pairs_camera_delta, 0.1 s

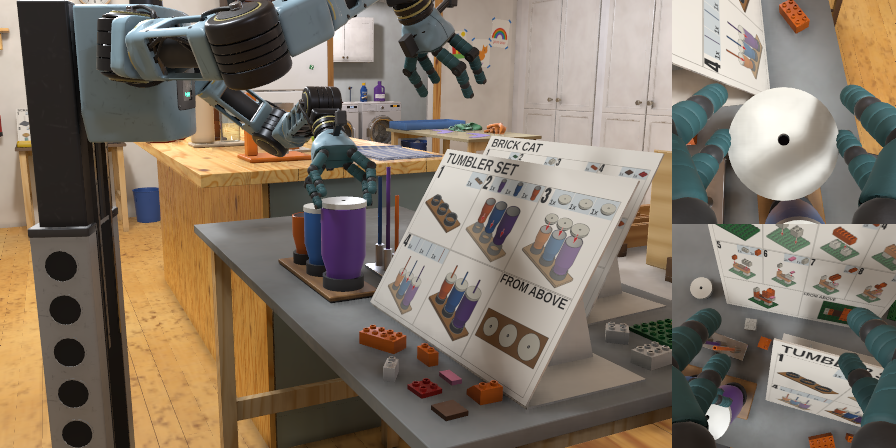R 192 -237 1133, 47 70 54, 62 16 -76, 84, tips 19 -50 131, 19 51 131, -19 50 131, -19 -50 131. L 16 -52 1201, 20 83 -52, -96 7 -27, 75, tips 18 46 131, 19 -46 131, -19 -46 131, -19 46 131. Base. Camera 386, -1 -98 -21

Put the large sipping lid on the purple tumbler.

R: position x=+0 y=+0 z=+0 rotation rx=-0.1 ry=+0.0 rz=+0.0 grip=+1 thumb thumb_x=+0 thumb_y=+0 thumb_z=+0 index index_x=+0 index_y=+0 index_z=+0 middle middle_x=+0 middle_y=+1 middle_z=+0 ring ring_x=+0 ring_y=-1 ring_z=+0 | L: position x=+0 y=+0 z=+0 grip=+13 thumb thumb_x=+0 thumb_y=+8 thumb_z=+0 index index_x=+0 index_y=-8 index_z=+0 middle middle_x=+0 middle_y=+4 middle_z=+1 ring ring_x=+0 ring_y=-4 ring_z=+2 | base forward=+0 left=+0 turn_left=+0.0
